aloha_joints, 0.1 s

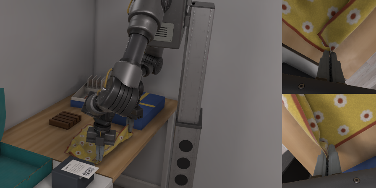R joints 5 5 -71 91 -52 -84 66, 157 27 800, 3 3 -100, 84 -55 1, 2. L joints 5 49 -60 109 -46 -56 27, 223 308 801, 5 1 -100, -99 -12 -5, 2. Torso joints 945. Base. Camera -98 1488 1560, 13 -92 -36, -98 -17 7
[0.086, 0.863, -1.049, 1.899, -0.810, -0.970, 0.465, 0.02, 0.085, 0.082, -1.237, 1.597, -0.913, -1.464, 1.159, 0.02, 0.945, 0.000, 0.000, 0.000]

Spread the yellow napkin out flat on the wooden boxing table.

[0.045, 0.881, -1.066, 1.890, -0.745, -0.949, 0.419, 0.05, 0.078, 0.065, -1.298, 1.559, -0.873, -1.461, 1.177, 0.00, 0.945, 0.000, 0.000, 0.000]
